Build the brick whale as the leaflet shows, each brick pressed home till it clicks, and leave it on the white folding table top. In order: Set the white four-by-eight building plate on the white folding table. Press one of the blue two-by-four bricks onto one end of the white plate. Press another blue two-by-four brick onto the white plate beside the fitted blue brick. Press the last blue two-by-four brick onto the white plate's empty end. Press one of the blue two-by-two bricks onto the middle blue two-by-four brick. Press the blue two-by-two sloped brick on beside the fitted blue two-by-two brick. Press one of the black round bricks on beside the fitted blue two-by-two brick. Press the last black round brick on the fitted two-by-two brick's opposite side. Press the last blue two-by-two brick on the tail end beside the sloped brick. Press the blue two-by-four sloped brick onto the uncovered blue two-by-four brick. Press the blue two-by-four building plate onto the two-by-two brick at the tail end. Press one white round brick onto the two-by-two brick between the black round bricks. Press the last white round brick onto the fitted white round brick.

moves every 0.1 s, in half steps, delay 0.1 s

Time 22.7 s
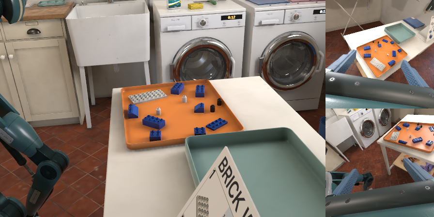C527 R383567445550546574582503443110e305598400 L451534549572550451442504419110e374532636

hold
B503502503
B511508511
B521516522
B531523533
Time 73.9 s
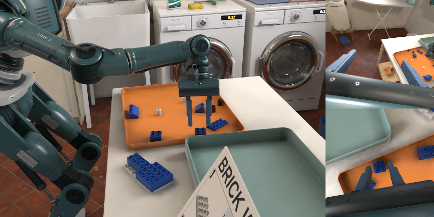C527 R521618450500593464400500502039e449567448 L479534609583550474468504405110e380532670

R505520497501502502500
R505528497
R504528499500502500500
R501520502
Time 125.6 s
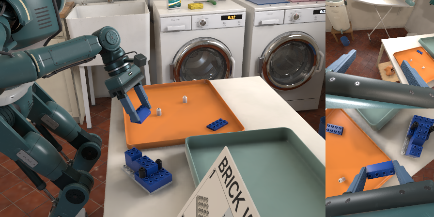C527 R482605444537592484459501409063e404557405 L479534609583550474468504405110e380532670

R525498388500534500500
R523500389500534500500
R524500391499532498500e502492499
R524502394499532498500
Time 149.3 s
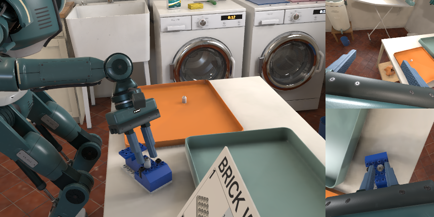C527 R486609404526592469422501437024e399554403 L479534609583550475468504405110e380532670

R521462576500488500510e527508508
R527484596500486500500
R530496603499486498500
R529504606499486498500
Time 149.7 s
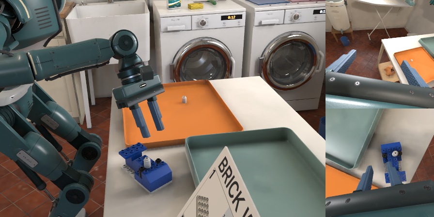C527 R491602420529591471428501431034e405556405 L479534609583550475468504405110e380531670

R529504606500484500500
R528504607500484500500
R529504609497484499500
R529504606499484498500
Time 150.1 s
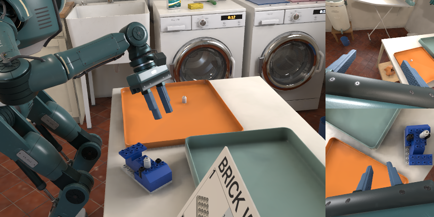C527 R497603444532591474436501423034e418563412 L479534609583550475468504405110e380531670

R529504606500484500500
R528504607500484500500
R528504607499484498500
R529504606499484498500
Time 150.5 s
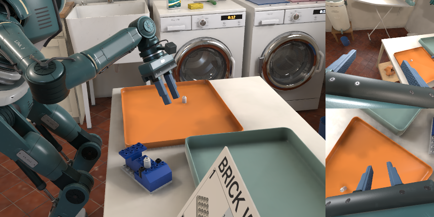C527 R503604467536591478446501416034e431569424 L479534609583550475468504405110e380531670

R530506608500484500500
R529504606500486500500
R528506607499484498500
R525520599499484498500
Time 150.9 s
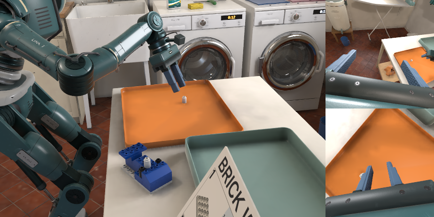C527 R509605490538591481456500410034e443571440 L479534609583550475468504405110e380531670

R523538586500486500500
R514552556502492499500
R508558529
R501538509
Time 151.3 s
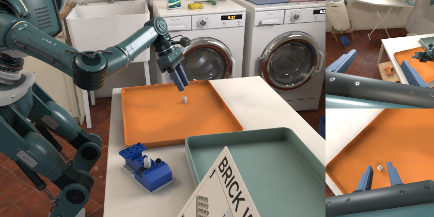C527 R513614506540590484463500407034e449574453 L479534609583550475468504405110e380531670

R499514503500498500500
hold
R501500497500500500500
hold
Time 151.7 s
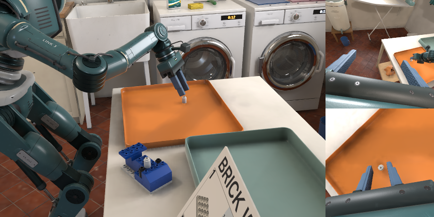C527 R513617506540590484464500407034e448576454 L479534609583550474468504405110e380532670

hold
R500514500
R502526499
R502530499
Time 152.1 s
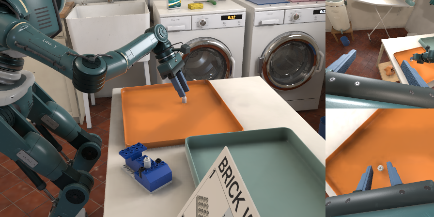C527 R514619506540590484464500407034e448576454 L479534609583550474468504405110e380532670

R502524499
R500514500
hold
hold
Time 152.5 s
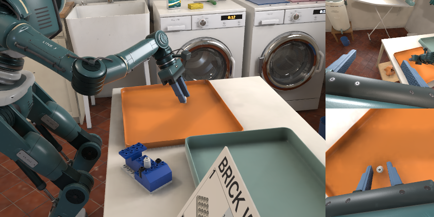C527 R514623506540590485464500407034e447578455 L479534609583550474468504405110e380532670

R500500500500500500466
hold
hold
hold
hold
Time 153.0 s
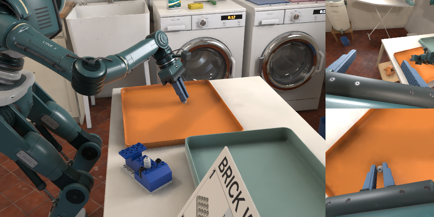C527 R514623506540590484464500407015e447578455 L479534609583550474468504405110e380532670

hold
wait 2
R500470500
R499438498
R498416494500502500500
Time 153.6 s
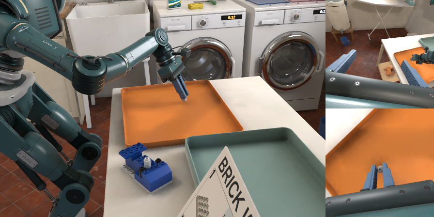C527 R514619506540590485464500407014e447578454 L479534609583550474468504405110e380532670

R496412483500504500500
R489424456500506500500
R482446428500510500500e488464440
R475472408500514500500e474462420
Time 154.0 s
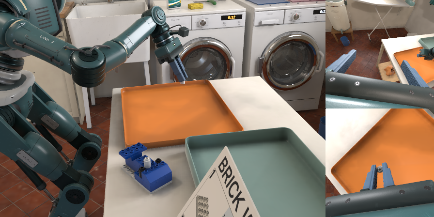C527 R512602499540590483461500408014e449571450 L479534609583550474468504405110e380532670

R473490397501516502500
R472500396501516502500
R471502394501516502500
R473500394500516500500
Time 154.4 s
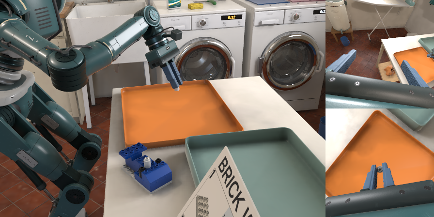C527 R506600477538590479450501413014e441565433 L479534609583550474468504405110e380532670

R472500393498516501500
R471500394498514501500
R471500394501514502500
R471498394501516502500
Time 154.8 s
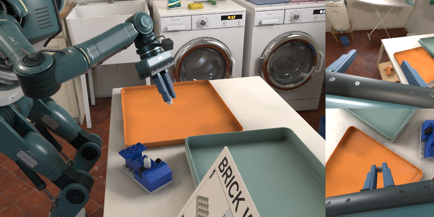C527 R500600454535590475441501419014e429563419 L479534609583550474468504405110e380532670

R472500396500516500500
R472500396500516500500
R471500394500516500500
R472498393500516500500
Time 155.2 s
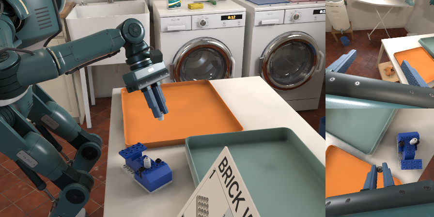C527 R494599431531591472432501427014e415558410 L479534609583550474468504405110e380532670

R473500397500514500500
R472502400500514500500
R474510409500514500500
R482526439
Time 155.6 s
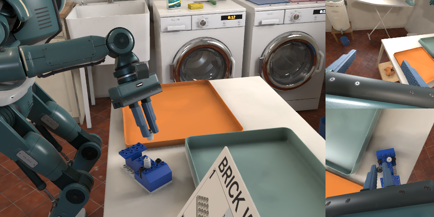C527 R488600409528591469424501435014e402552404 L479534609583550474468504405110e380532670

R492538474
R498528494498502501500
R500512500
R501502502500500500500
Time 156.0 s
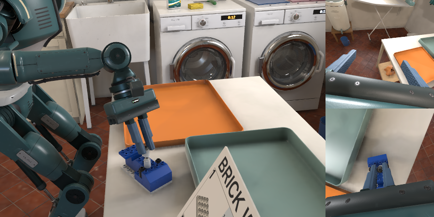C527 R486606403527591467422501438014e399551403 L479534609583550474468504405110e380532670

hold
hold
R500502500
R502504499
R502506499
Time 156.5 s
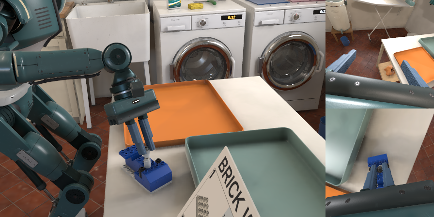C527 R486606404527591468422501437014e399552403 L479534609583550474468504405110e380532670

R500508500
R500508500
R500508500
hold
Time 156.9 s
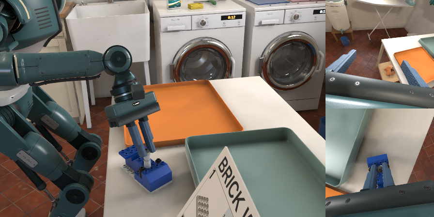C527 R487607403527591468422501437014e399552403 L479534609583550474468504405110e380532670

hold
R500502500
R499496498
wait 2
R500500500
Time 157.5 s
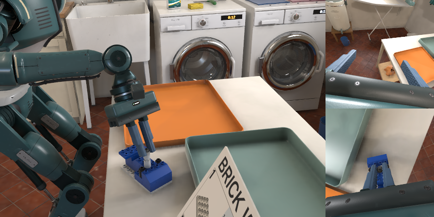C527 R487607403527591468422501437014e399552403 L479534609583550474468504405110e380532670

R500502500
R500504500
R500508500
R500512500501500502500
R498516501
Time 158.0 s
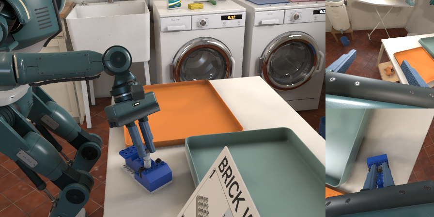C527 R487607403527591468422501437014e399552403 L479534609583550474468504405110e380532670

R498516501
hold
R500506500
R500502500
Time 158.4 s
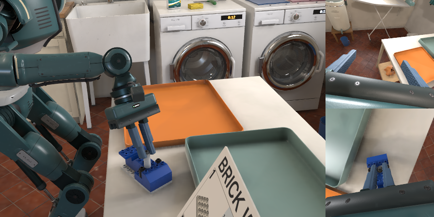C527 R487608403527591467422501437014e399552403 L478534609583550474468504405110e380532670

R500500500
R500500500500500500500
hold
hold
R500500500500500500510
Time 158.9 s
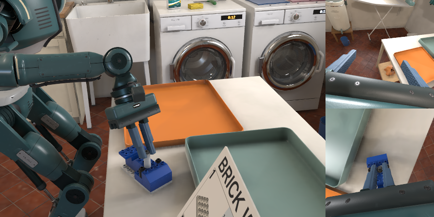C527 R487608403527591468422501437014e399552403 L479534609583550474468504405110e380532670

hold
hold
hold
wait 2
R500472500500500500540
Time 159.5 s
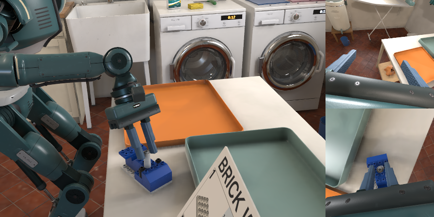C527 R487608403527591468422501437024e399552403 L479534609583550474468504405110e380532670

R497444502500500500540
R487424509500500500540
R474420518500500500540
R456426531500500500540
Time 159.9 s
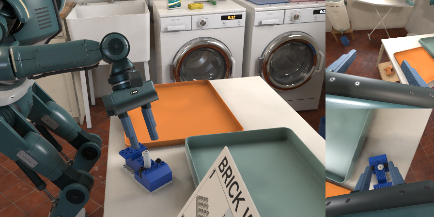C527 R485598404527591468422501437046e398550403 L479534609583550474468504405110e380532670

R443438541500500500540
R439442545500500500540
R440448544500500500538
R452460536
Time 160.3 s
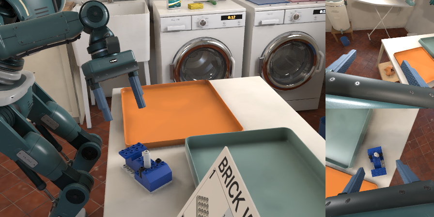C527 R474583412527591468422501437082e391544401 L479534609583550474468504405110e380532670

R467472525
R482486512
hold
hold
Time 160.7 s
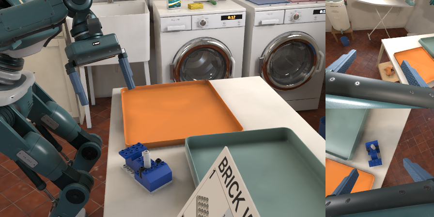C527 R466577418527590467422501437110e386540401 L479534609583550474468504405110e380532670

hold
hold
hold
hold
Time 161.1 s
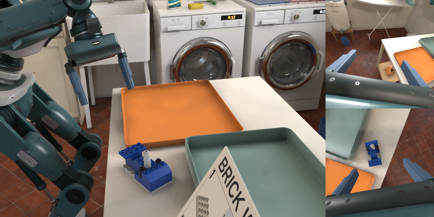C527 R466577418527591468422501437110e386540401 L479534609583550474468504405110e380532670

hold
hold
hold
hold
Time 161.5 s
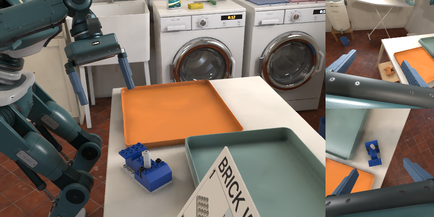C527 R466577418527591468422501437110e386540401 L479534609583550474468504405110e380532670

done
